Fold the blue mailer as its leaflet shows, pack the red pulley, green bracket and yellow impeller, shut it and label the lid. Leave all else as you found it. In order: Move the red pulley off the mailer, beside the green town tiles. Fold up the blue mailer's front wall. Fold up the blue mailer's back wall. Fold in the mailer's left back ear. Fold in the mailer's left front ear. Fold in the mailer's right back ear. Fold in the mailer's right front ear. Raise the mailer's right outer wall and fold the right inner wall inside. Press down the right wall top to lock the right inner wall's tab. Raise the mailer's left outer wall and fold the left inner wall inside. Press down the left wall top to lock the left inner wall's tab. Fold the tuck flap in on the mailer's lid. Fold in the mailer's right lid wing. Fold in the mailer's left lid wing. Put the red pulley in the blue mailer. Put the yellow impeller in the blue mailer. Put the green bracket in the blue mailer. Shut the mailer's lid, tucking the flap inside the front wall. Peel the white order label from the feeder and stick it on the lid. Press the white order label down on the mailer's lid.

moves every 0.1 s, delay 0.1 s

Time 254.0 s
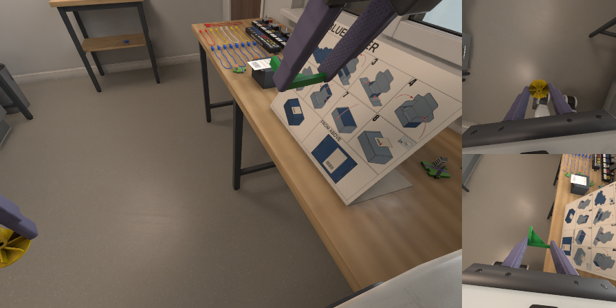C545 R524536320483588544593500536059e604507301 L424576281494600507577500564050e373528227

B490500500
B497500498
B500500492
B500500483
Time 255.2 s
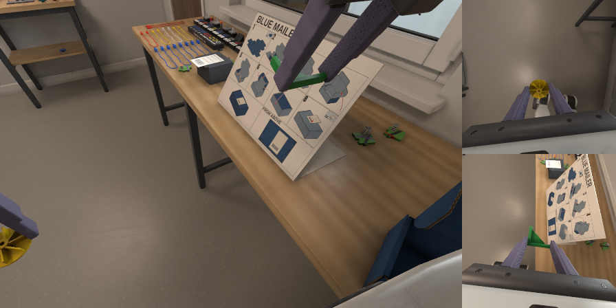C545 R525536320483588543593500536059e606507299 L424576281495600507578500563050e374528232

B497500427
B497500424
R501500499 L501499500 B497500421
B497500419
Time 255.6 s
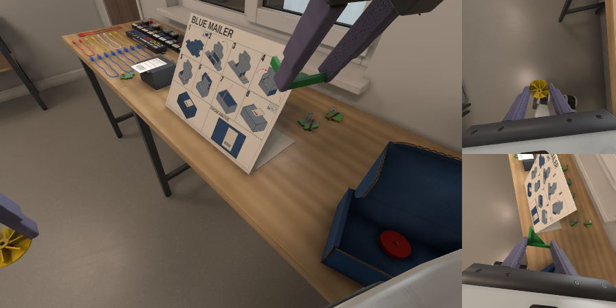C545 R525536320483588544593500536059e607507299 L424576281495600507578500563050e374528233

B497501417
B496501417
B496500418
L500500500 B497500419
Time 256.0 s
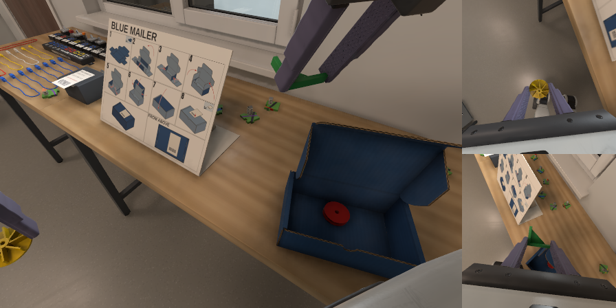C545 R525536319483588544593500536059e607507299 L424576281495600507578500563050e374528233

B497500421
B497500423
B497500427
B497500431
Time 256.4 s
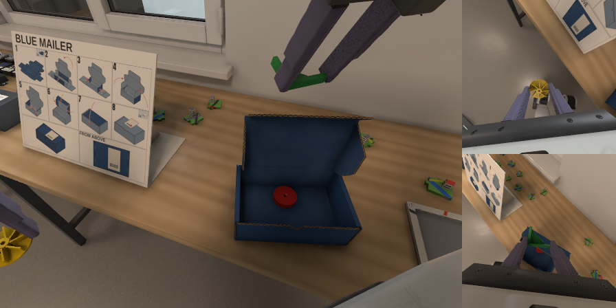C545 R525536319483588544593500536059e606507299 L424576281495600507578500563050e374528232

B497500436
B498501441
B498501447
R499500501 L499500500 B498500454
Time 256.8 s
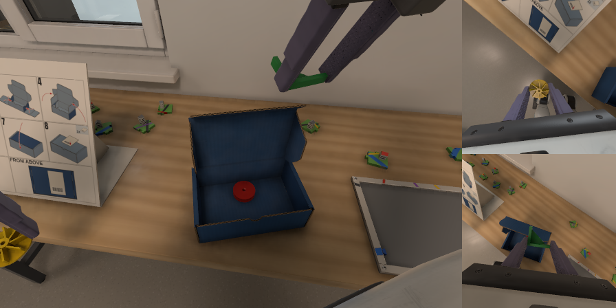C545 R525536319483588544593500536059e605507300 L424576281495600507578500563050e373528231

B498500461
L500500499 B499500468
R499500500 B499500475
B500500483
